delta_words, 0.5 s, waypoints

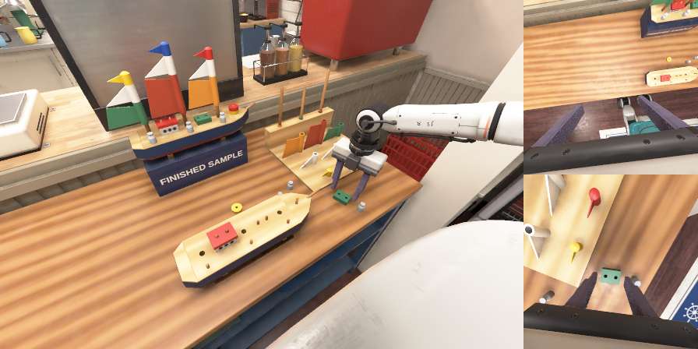R 266 515 459, 1 100 0, 74 -1 -68, 63. L -422 30 81, 0 100 0, 84 0 53, 128. Base. Head -32 44. Camera 547, 0 69 72, 100 0 0

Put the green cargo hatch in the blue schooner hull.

R down 25 tipleft 1 L right 0 E501500
